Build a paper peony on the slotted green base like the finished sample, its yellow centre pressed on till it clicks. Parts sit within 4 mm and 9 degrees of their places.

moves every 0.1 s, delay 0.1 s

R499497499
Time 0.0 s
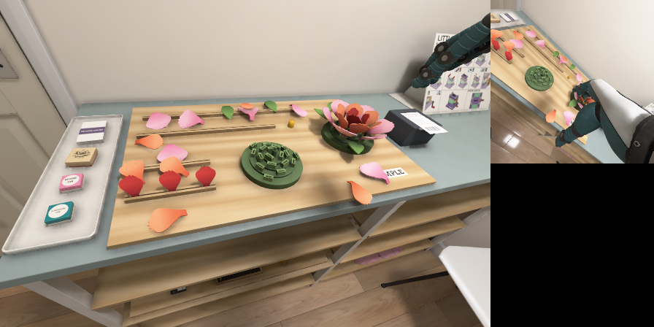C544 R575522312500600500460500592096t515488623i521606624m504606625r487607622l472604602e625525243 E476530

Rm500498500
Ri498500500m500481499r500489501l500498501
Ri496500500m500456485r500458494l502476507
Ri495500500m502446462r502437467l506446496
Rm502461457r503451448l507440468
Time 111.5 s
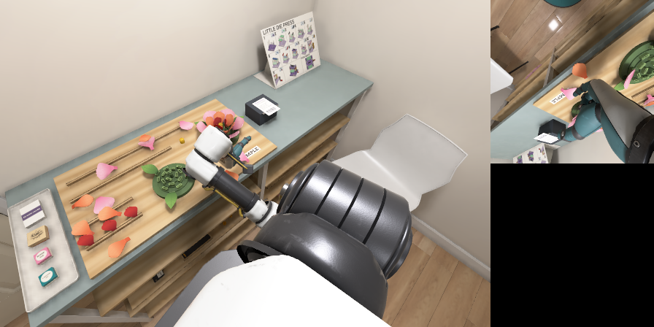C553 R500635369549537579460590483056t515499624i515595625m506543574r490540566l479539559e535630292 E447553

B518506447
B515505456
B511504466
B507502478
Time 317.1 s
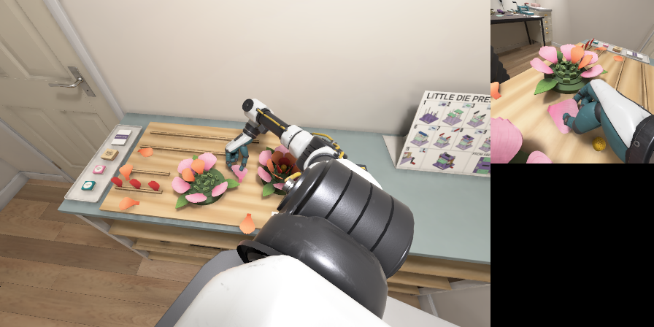C553 R494663369503586450401495486005t519532622i516560623m507544567r490540560l479540554e549602331 E447553

R501498498t498510498i502488497m500500497r500501497l500501498
R501497498
R501496498t497509498i501490497m500501498l500501498
R500496498t497510497i501490497r500501499
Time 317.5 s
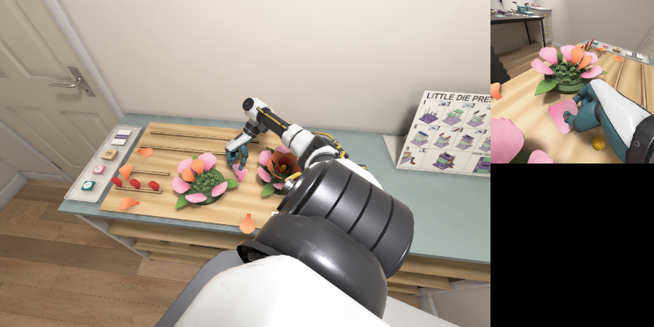C553 R494662369503586450401495486000t519535622i517555623m507544564r490541557l478541552e550601331 E447553

R500495498m500501499
R499495499t498510497i502491497r499501499
R499494499i502491497r499501499
R499493499t498510497
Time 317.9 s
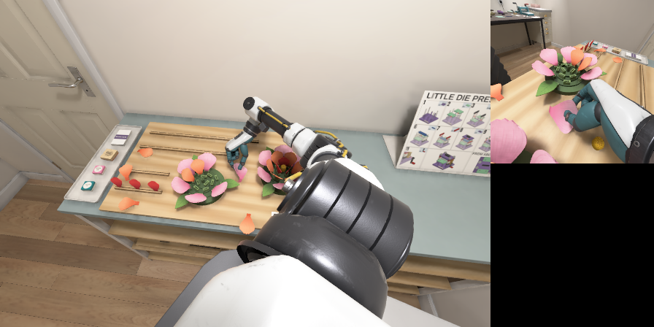C553 R494660369502586450401494486000t518538622i517552623m507545563r490542556l478542551e551600331 E447553

R500493499t498505499i500495499
R500494499t498500500i499499500
R499494499t499501500
R499494499t500503500i500497500
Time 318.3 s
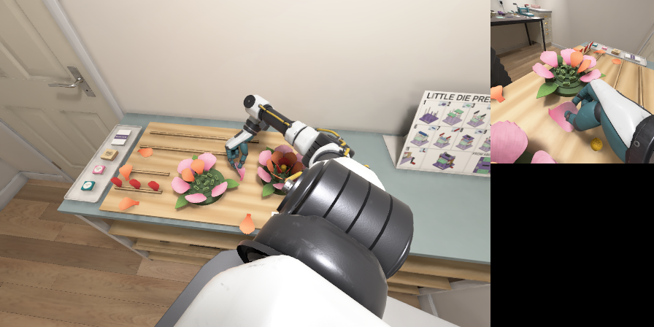C553 R494658369502586450401494486000t517537623i517553623m507545563r490543556l478542551e553599331 E447553

R499494499
R500494498t501504499
R500493498t501505499i500496499
R500494499i501496499m500500501r500500501
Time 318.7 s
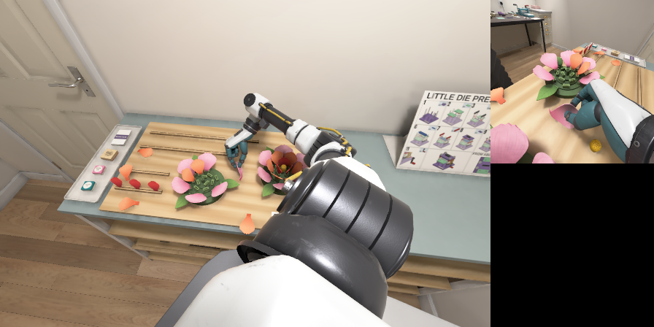C553 R494657368502586450401494486000t517538623i517552624m507545563r490543556l478542551e554598331 E447553

R500494499
Rt502506498i501495498
R500496499
R499489499
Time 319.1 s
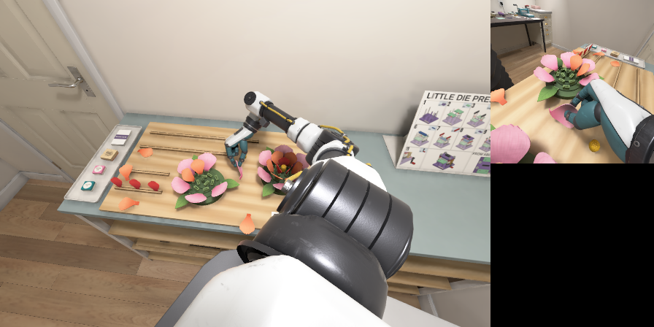C553 R494655369502586450401494486000t518538623i517551624m507545564r490542557l478542551e555597332 E447553

R498479498
R492468494
R484462489
R479463486
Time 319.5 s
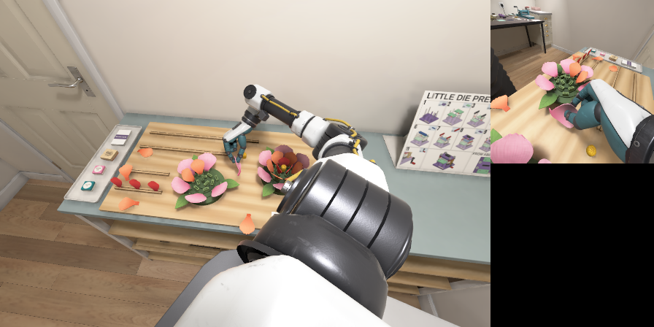C553 R491644367502586450401494486000t518538623i517551624m507545564r490542557l478542551e559591333 E447553

R479470487
R487482491
R495492496
hold
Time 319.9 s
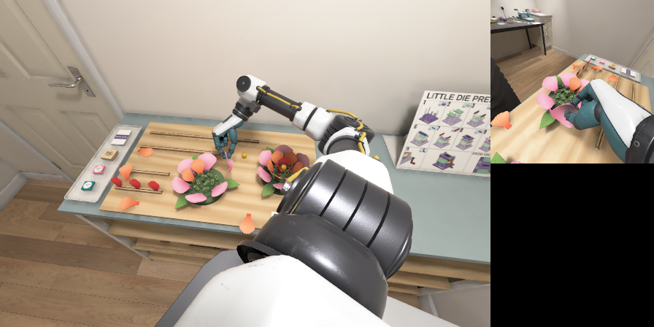C553 R485636363502586450401494486000t518538623i517551624m507545564r490543557l478542551e561588335 E447553

hold
hold
R499499499
R496495508
R490489523501500501500
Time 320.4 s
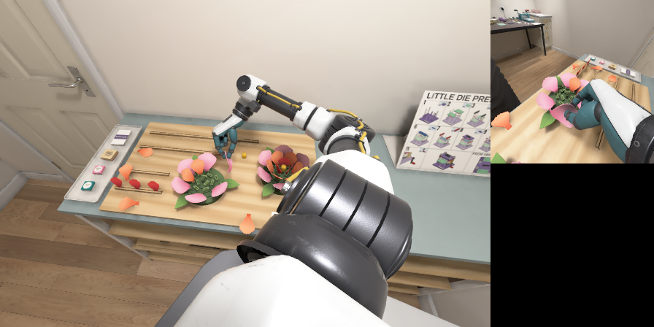C553 R485636364502586450401494486000t518538623i517551624m507545564r490542557l478542551e559589335 E447553

R484484534
R481483536501500499500t502506498
R484485527t503508498i501493498m500500499r500501499
R492491513t503510497i501492497
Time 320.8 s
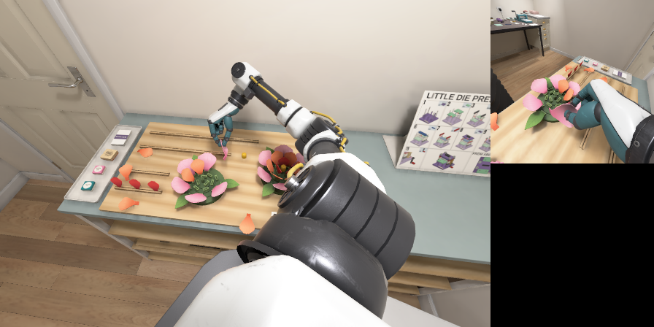C553 R479631377502587450401494486000t518538623i517551624m507545564r490543557l478542551e541593339 E447553

Rt502508498i501493498
Rt501505498i501496498
hold
R500498498500500500500
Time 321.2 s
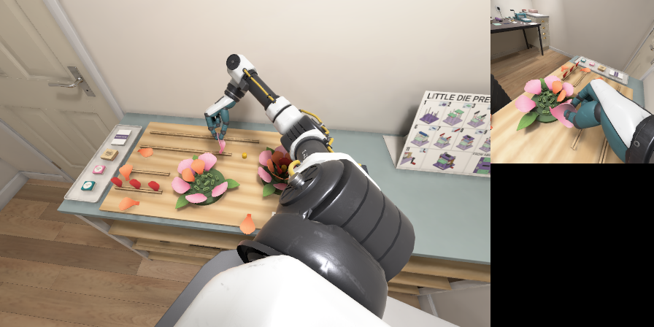C553 R479630379502587450401495486000t518538624i517551624m507545563r490543556l478542551e539593339 E447553

Ri500495499
B501501499
B505506497
B510512494
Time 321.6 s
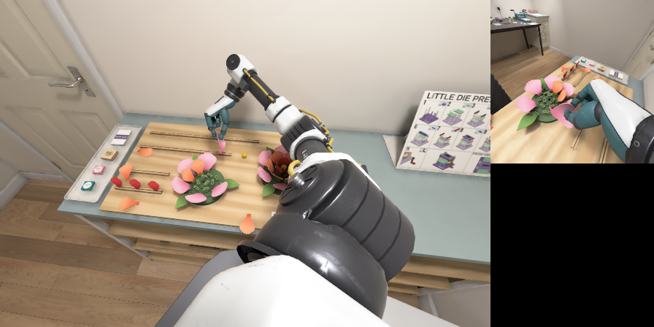C553 R478630379502587450401494486000t518538623i517551625m507545563r490543556l478542551e538593339 E447553

B515518490
B521525487
B526530484
B530535481
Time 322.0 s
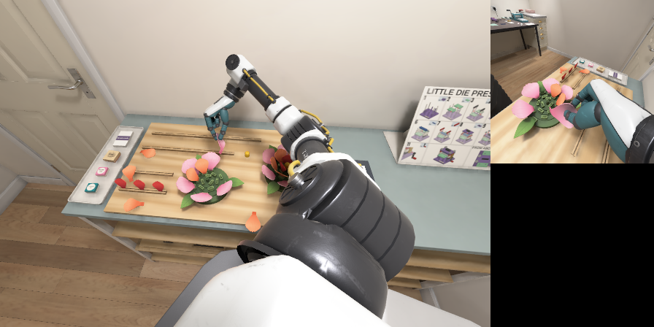C553 R477630378502587450401494486000t518538623i517551625m507545563r490543556l478542551e536593338 E447553

B534539479
B537543477
B540547475
B543549474
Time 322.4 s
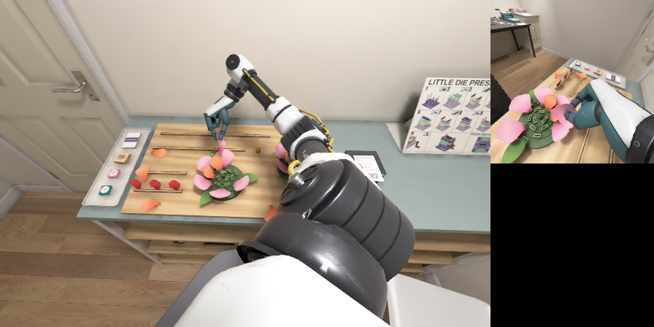C553 R478630379502587450401494486000t518538623i517551625m507545563r490543556l478542551e536593338 E447553

B545551473
B546552472
B546553471
B545552472
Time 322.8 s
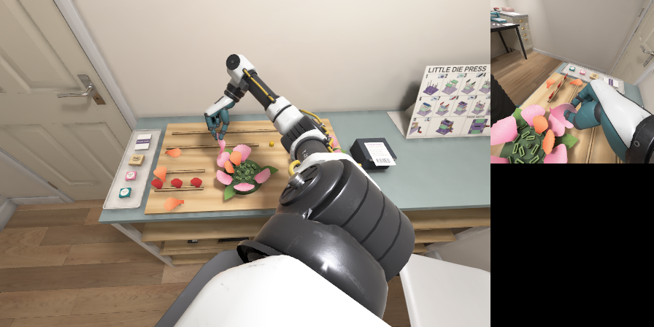C553 R478630379502587450401495486000t518538623i517551625m507545563r490543556l478542551e537593338 E447553

B545551472
B543549473
B541547474
B538544477
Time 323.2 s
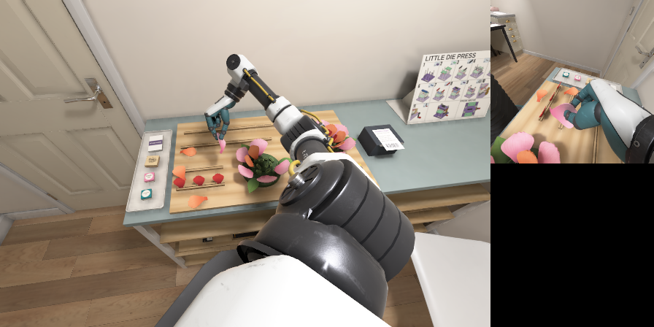C553 R479630379502587450401495486000t518538623i517551625m507545563r490543556l478542551e538593338 E447553

B535540479
B531536481
B526531483
B522526486
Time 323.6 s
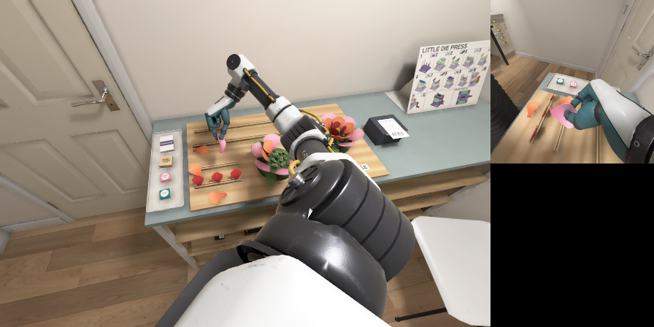C553 R479630379502587450401495486000t518538623i517551625m507545563r490543556l478542551e539593339 E447553

B517520489
B512514493
B506507496
hold
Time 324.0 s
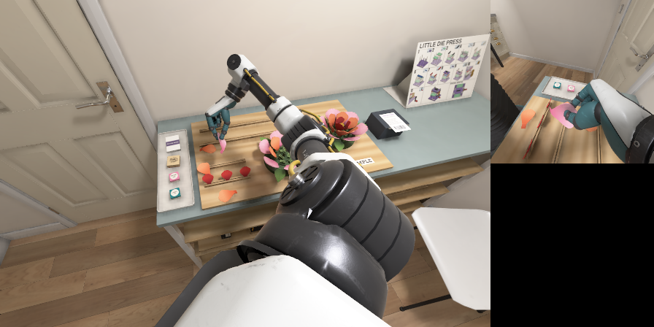C553 R479630379502587450401495486000t518538623i517551625m507545563r490543556l478542551e541593340 E447553

Rt500506499i501494498m499500501
hold
hold
hold
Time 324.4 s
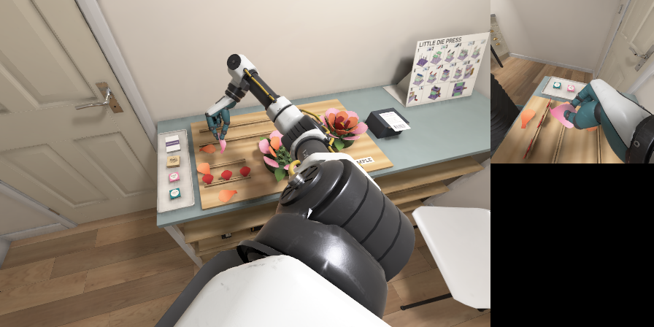C553 R478630379502587450401494486000t518538624i517551625m506545564r490543556l478542551e539593339 E447553

hold
hold
Rt501507498i501493498
hold
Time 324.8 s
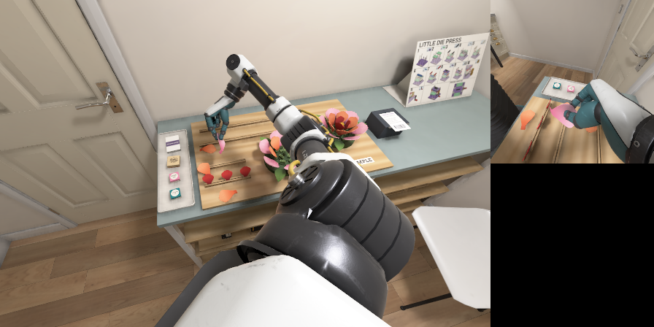C553 R478630379502587450401495486000t518538624i517551625m506545564r490543556l478542551e540593339 E447553

hold
hold
R512499504500506493500
R525500510499512485500
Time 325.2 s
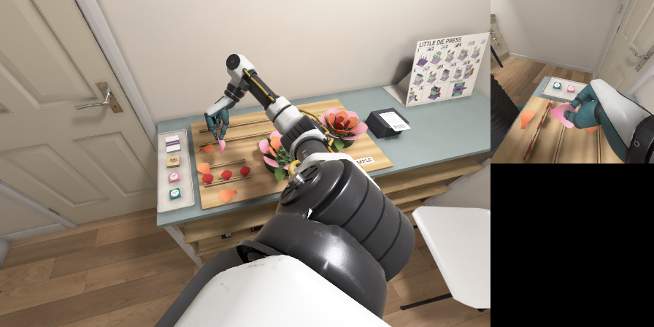C553 R479630379502587450401495487000t518538624i517550625m506545564r490543556l478542551e540593339 E447553

R536500515499518479500
R540501516500520477500
R542500516501521476500
R542500516501522476500
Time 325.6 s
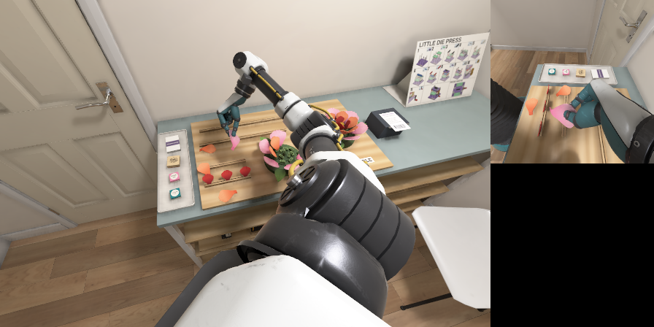C553 R494631386515584447404524511000t518538624i517550625m506545564r490543556l478542551e548588340 E447553

R542500515501522477500
R543500514501522477500t501509497i501493497
R544500512502522477500t501508497i501494497
R544500511503523477500
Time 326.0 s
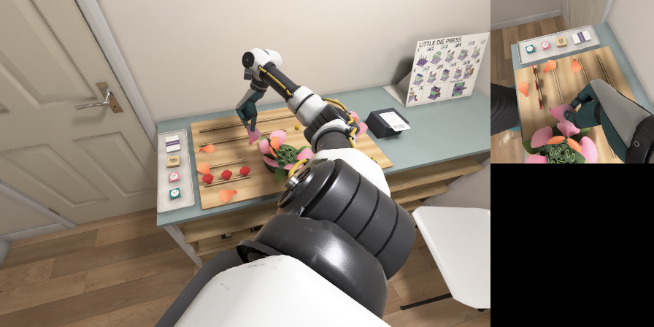C553 R511631392524578442424552539000t518538624i517550625m506545564r490543556l478542551e555584340 E447553

R544500510504523477500t501507498
R544500509504523478500t501508498i501492497
R544501508505523479500
R544503507505523479500t501507498i501493498m500500499
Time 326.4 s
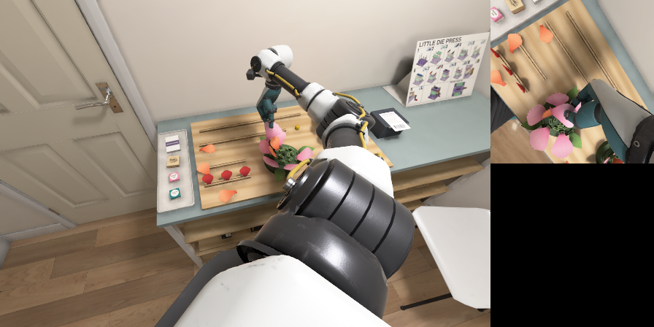C553 R530632397527573437461568562000t518538624i517551625m506545564r490543556l478542551e560579339 E447553

R543506506506523479500
R542510505507523479500i502492497
R538517503507521481500t501509497i502490496
R532525501506518485500t501511496i502489495
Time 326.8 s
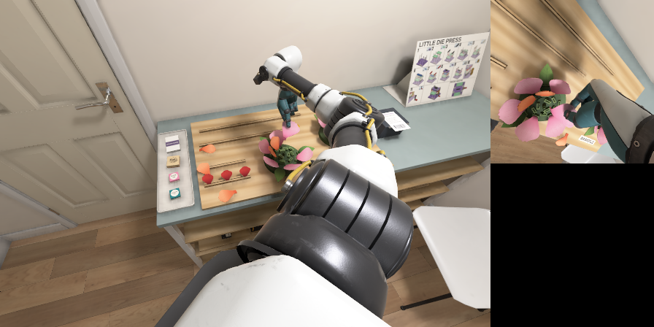C553 R547635400526571434504567574000t519538624i517551625m506545563r490543556l478542551e562581337 E447553

R518527499504510491500t501513495i502487494
R505524498t501515495i502486494
R498514498t501516494i502484493
Rt501511496i501489495
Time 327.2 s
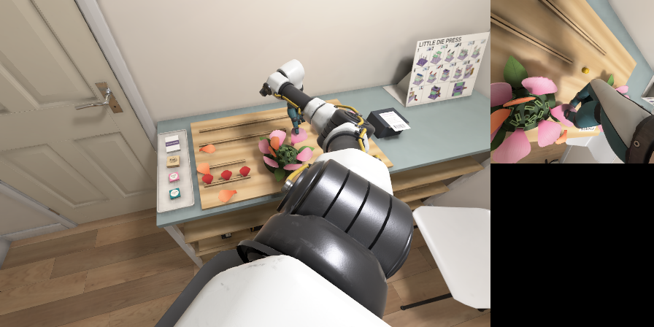C553 R554646401525571434521563575000t519539624i518551625m506545563r490543556l478542551e558588336 E447553

Rt500506498i500493497
Ri501493498
hold
hold
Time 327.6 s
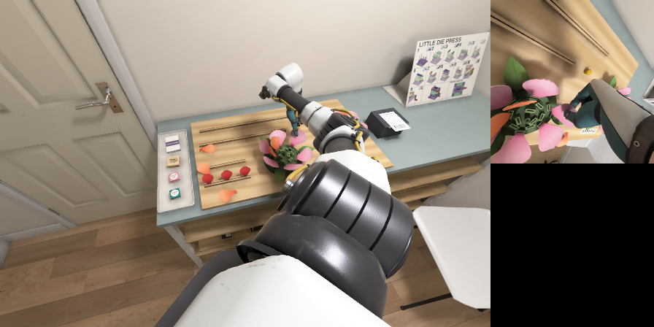C553 R554647401526571434521563575000t518538624i517551625m506545563r490543556l478542551e558588336 E447553

hold
R499498497
hold
hold
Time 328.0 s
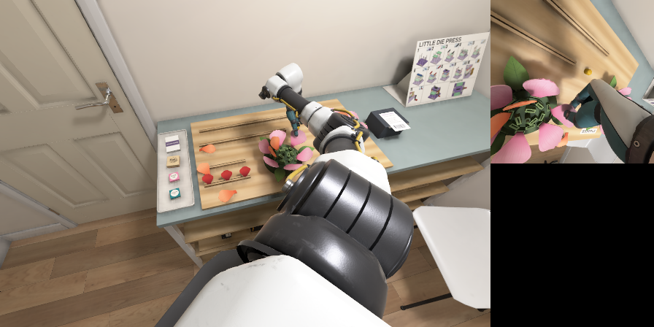C553 R554647400526571434520563575000t518538624i517551625m506545563r490543556l478542551e558588336 E447553

hold
R501500499499501500500
R501502499497502499500
R499502498
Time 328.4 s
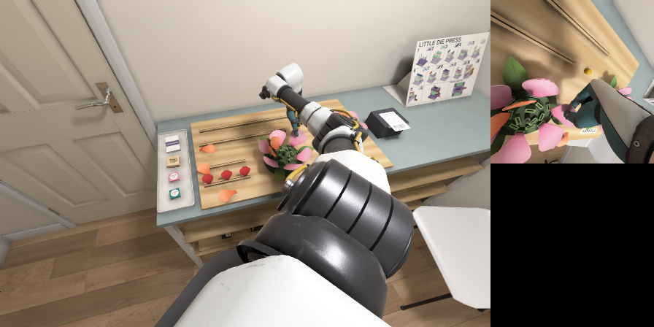C553 R554647401525569432522564574000t518538624i517551625m506545563r490543556l478542551e555589337 E447553

R499501498
R500501497
R500501497500500500500
R500501497
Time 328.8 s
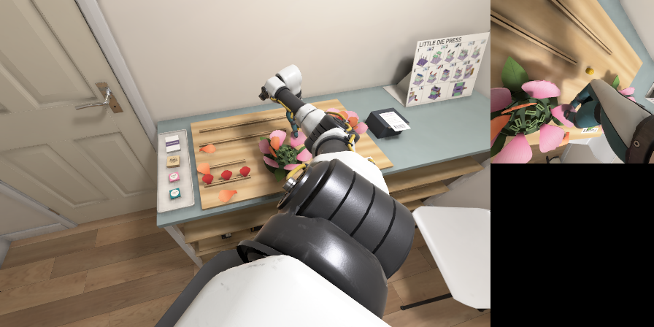C553 R554649400525568432522565573000t518538624i517551625m506545563r490543556l478542551e553591337 E447553

R499502498
R499503498
R499503498
R499503497
